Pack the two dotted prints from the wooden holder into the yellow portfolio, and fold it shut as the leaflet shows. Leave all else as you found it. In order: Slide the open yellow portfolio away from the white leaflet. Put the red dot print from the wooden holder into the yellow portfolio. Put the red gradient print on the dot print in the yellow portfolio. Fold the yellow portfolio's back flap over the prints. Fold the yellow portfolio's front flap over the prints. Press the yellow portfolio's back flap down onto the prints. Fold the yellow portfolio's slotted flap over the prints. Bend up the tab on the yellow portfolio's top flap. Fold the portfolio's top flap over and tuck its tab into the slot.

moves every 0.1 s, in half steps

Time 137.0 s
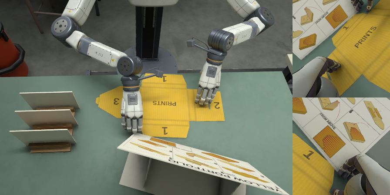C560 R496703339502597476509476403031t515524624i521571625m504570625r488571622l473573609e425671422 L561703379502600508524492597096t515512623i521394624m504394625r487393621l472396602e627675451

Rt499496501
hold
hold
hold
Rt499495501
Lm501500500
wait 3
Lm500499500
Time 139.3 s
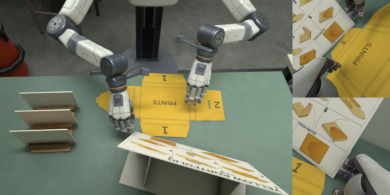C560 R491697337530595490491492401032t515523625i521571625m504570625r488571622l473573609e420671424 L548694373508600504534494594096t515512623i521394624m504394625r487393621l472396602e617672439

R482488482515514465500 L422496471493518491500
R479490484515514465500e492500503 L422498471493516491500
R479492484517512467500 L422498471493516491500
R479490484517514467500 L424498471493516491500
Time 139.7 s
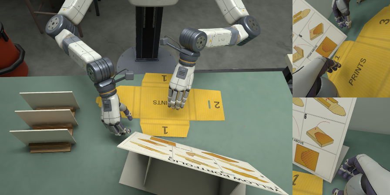C560 R488694334551586496482507402032t515523625i521571625m504570625r488570622l473573609e419671425 L533693367515599498544495590096t515512623i521394624m504394625r487393621l472396602e604671430

R481490484515514467500 L428500471495516493500
R483492484515514469500 L436504474494512495500
R483492486513512471500 L444508479496508498500e454490480
R490502483510508477500 L451512483496504498500
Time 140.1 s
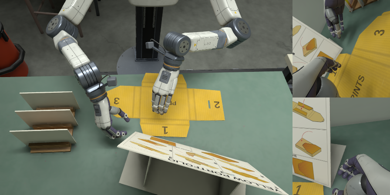C560 R485692331568573499476521405032t515523625i521571625m504570625r488571622l473573609e419673426 L520694361518598493552496586096t515512623i521394624m504394625r487393621l472396602e592669425

R498516476507506487500 L459514484
R511524469505502492500 L461516486498502500500
R523524470 L465518487
R530518477 L465518487
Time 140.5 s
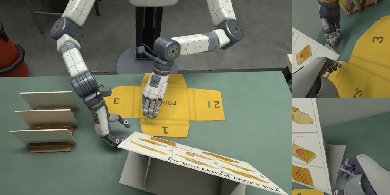C560 R487696326573568501476527407032t515523625i521571625m504570625r488571622l473573609e424673423 L512697358519598492553497585096t515512623i521394624m504394625r487393621l472396602e585669423

R538508484 L465518487500500500500
R537500489 L471514489
R533498493 L481510492
R522500496 L490506497
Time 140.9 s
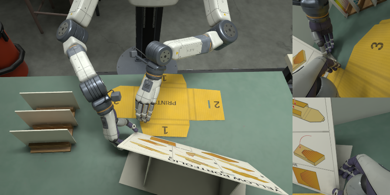C560 R494696323573568501476527407032t515523625i521571625m504570625r488571622l473573609e430673421 L506700356519598492553496585096t515512623i521394624m504394625r487393621l472396602e579669422

hold
L498502500
hold
hold
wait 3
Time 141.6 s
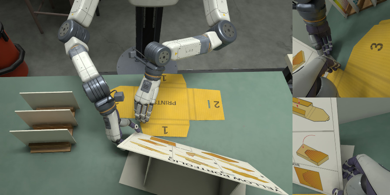C560 R495696323573568500476527407032t515523625i521571625m504570625r488570622l473573609e431673420 L505700356519598492553497585096t515512623i521394624m504394625r487393621l472396602e579669422

R500498502
hold
hold
hold
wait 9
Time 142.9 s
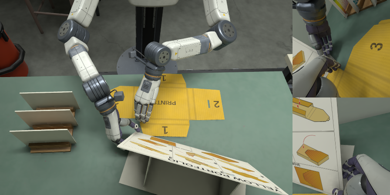C560 R495696323573569500475527407032t515523625i521571625m504570625r488571622l473573609e431673420 L505700356519598492553497585096t515512623i521394624m504394625r487393621l472396602e579669422

hold
hold
hold
hold
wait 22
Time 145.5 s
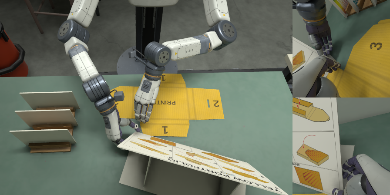C560 R495696323573569500475527407032t515523625i521571625m504570625r488571622l473573609e431673420 L505700356519598492553497585096t515512623i521394624m504394625r487393621l472396602e579669422

R500500498 L500508500
R502500496 L500516500
R503500494 L500522500
R501502494 L500520500
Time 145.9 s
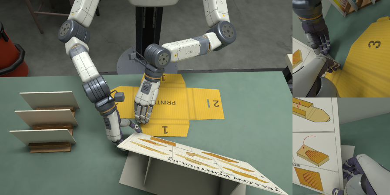C560 R495696322573569500476527407032t515523625i521571625m504570625r488571622l473573609e431673420 L505703356519598492553497585096t515512623i521394624m504394625r487393621l472396602e579671422

R499502494 L500520502
R500500496 L500520502
R501500494 L502524500
L502528498m502500501
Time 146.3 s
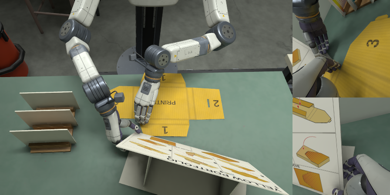C560 R495696322573569500476526407032t515523625i521571625m504570625r488571622l473573609e432672420 L505705356518598490553499585096t515512623i521394624m503394624r487393621l472396602e579672423

R499504494
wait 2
Lt501500500m503499502
hold
Lm504499502
hold
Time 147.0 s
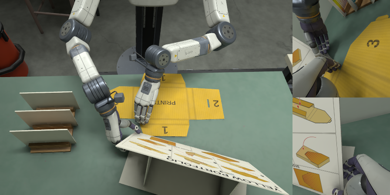C560 R495696322573569500476526407032t515523625i521571625m504570625r488571622l473573609e433672419 L505705356517598488553501585096t515513623i521394624m503394625r487393621l472396602e579673423

L502524500
hold
R499506494 Lt500499500m504498501
R499506492
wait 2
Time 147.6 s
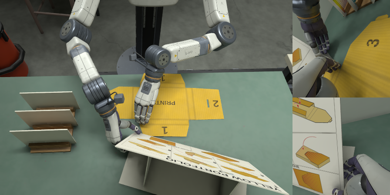C560 R495696321573569500476526407032t515523625i521571625m504570625r488571622l473573609e433672419 L505705356517598488553501585096t515511623i521394624m504393625r487393621l472396602e580673423

Lt501499500
Lm504500501
Lt501497500
Lm504501501
L500530500507500491500t501497501
R499506494 L498534500503500488500m504502501
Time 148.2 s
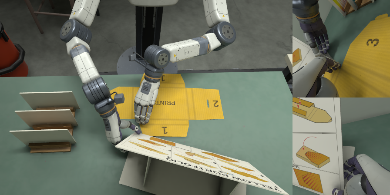C560 R495696321573569500475526407032t515523625i521571625m504570625r488571622l473573609e433672419 L505705356520597488552500585096t515511622i521394624m504392625r487393621l472396602e579673423

L500540500503502488500
R499506492 L502546500507502493500m504502501
R499506490
R499508486 Lm504502502
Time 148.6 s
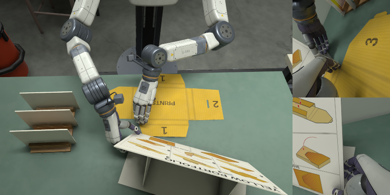C560 R495696321573568500475526407032t515523625i521571625m504570625r488571622l473573609e434672419 L504705356522596486553500585096t513511622i520394624m504392624r487393621l472396602e578672423

R500508484
R500508484 Lt504497501i501500500m504503502
R500510484 L506544501
R500510484t501504499 Lt505497501m505504503
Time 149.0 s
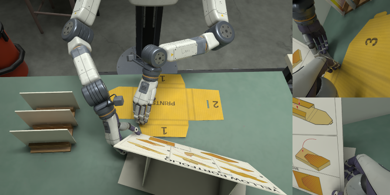C560 R495696319573568500476526407037t514519625i521571625m504570625r488571622l473573609e435671418 L504705356522596486553500585096t513511623i520394624m503391624r487393621l472396602e578672423

R500510482t501506499 L506544503i502500500
R500510484t501508499 Lt506498500m505505502
R498510484t502510499 L506546503m505507502
Rt502512499 Lt507499500
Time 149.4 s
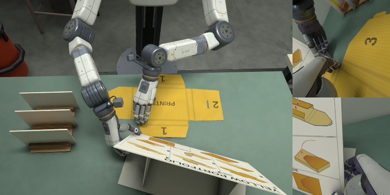C560 R495697318573568501476526407040t514516625i521571625m504570625r488571622l473573609e437670417 L504705356522596486553500585096t512509622i521393624m504389625r487393621l472396602e578672423

R499510488t502514498 Lt508499501m505509503
Rt503515498 Lm505510503
Rt503517498 L506546503t509499501i500502501m505511503
Rt503518497 Lm505512502
Rt503519497 Lt510499500m505513502
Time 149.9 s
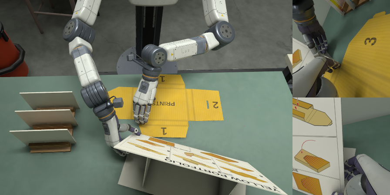C560 R495697318573568501476526407039t514517625i521571625m504570625r488571622l473573609e437670417 L504705356522596486553500585096t512510623i521393624m505389625r487393621l472396602e578672423

Rt504520497 Lt511499500i501503500m504514502
Rt504521496 Lm503515503
Rt504521496 L506544503t512499501i501503501m502515503
Rt504522496 Li501506502m501516503
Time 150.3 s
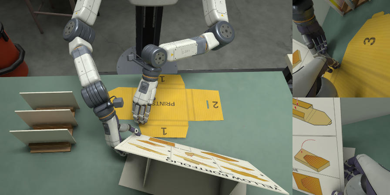C560 R495697318573568501476526407037t515519625i521571625m504570625r488571622l473573609e437670417 L504705356523596486553500585096t513510622i521393623m506390624r487393621l472396602e578672423

Rt504522496 Lt512499501i501508503m501517503
Rt503523495 Li502509503m501517503
R497510488t503523495 Li502510503m501517503
R497510486t503524495 L508546505i502511503m500518503
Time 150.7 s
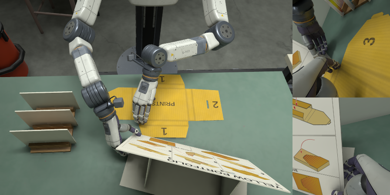C560 R495697318573568501476527407036t515520625i521571625m504570625r488570622l473573609e437670417 L504705356522596486554500584096t514511623i520394624m506391625r487393621l472396602e578672423

R496512484t503524494 L507548507t511498500i502512503
R496512480t503525494 Li502512503m500518502
R494514477t503526494 L509552507i503513503m500518502
R494516475 L509554507t510498500i503513503m500518502
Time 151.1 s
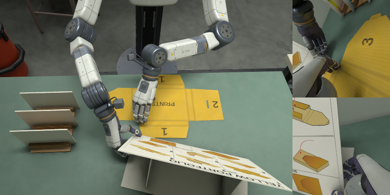C560 R496697317573568501477527406037t515519625i521571625m504570625r488571622l473573609e439669417 L504705356522596485554501584096t514510623i520396624m505393625r487393621l472396602e578673423

R492516475t503527493 Lt509499500
R492516475t503529492 L509556507t507499500
R492518477t503531492 L509556509t505499500m500517502
R492518477t504534491 Lt504498500i504513503
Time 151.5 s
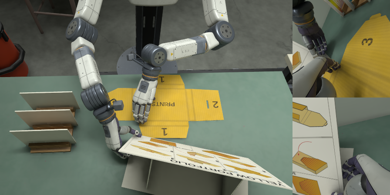C560 R495697316573568501477527406040t515515625i521571625m504570625r488571622l473573609e440668416 L504705357522596485553501585096t512510622i519395624m504393625r487393621l472396602e578673423

Rt504536490 Lt504498500
L509554507t505497502i505514504
Rt503537489 Lt508497502i506514504m501519503
Rt503537489 Lt510497502
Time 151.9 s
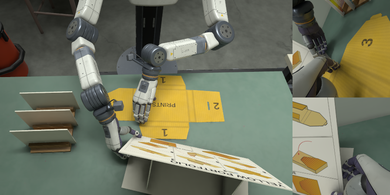C560 R496697316573568501477527406039t515516625i521571625m504570625r488571622l473573609e441668416 L504706357522596485553501585096t509509622i518394624m504392625r487393621l472396602e578673423

Lm501520503
Lt511498501i507515504
Rt503536489 Lt511499501
Rt502536489 Li508515504m501521503
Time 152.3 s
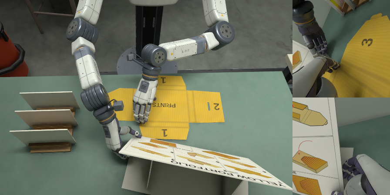C560 R496697316573568501477527406038t515518625i521571625m504570625r488571622l473573609e441668416 L504706357522596485553501585096t509510622i519394624m504391625r487393621l472396602e578673423

Lm501522503
Lt511498501i508515504
Lt511498501
Li508515504m500523503
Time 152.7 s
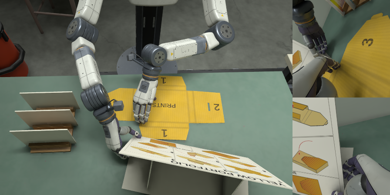C560 R496697316573568501477527406037t515518625i521571625m504570625r488571622l473573609e441668416 L504706357522596485552501585096t509510622i520394624m505391625r487393621l472396602e578673423

Lt511498501m499524502
Rt502534490 Li508516504
Lm499525502
R492518483 Lt512498501i509516504m499525502
Rt501513496
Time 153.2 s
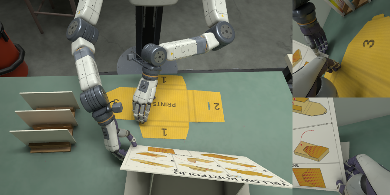C560 R494698314573568500476527407008t516547617i521571625m504570625r488570622l473573609e441668416 L504705357521596484553502585096t513513622i521398625m505399625r487393621l472396602e578673423

Rt499491504
Rt499484506 Lm499512502
Rt499480506 Lt506496501m500508501
Rt500485504 Li506511503m500505502
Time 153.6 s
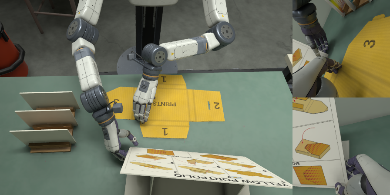C560 R495698314573568500476526407022t515533622i521571625m504570625r488570622l473573609e441668416 L504705357521596485553502585096t515512622i522398625m503405626r487393621l472396602e579673423

Rt500490502 Lm500503502
Li505511502m500501502
Lt505496501m500499502
Li505510502m501497501
